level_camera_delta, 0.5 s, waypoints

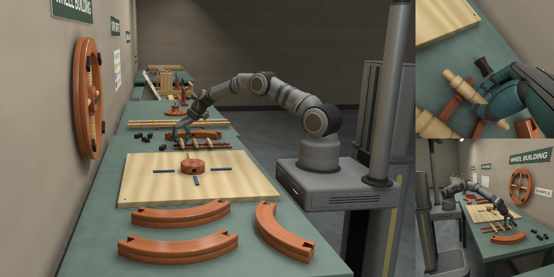R -108 436 1584, 0 100 0, -99 0 -15, 14, tips 13 24 105, 18 50 106, 3 51 105. Base. Camera 463, 0 26 97, 100 -1 0

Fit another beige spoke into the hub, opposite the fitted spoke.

R499446419500500500486t501512497i499492497m500496498 B500500500
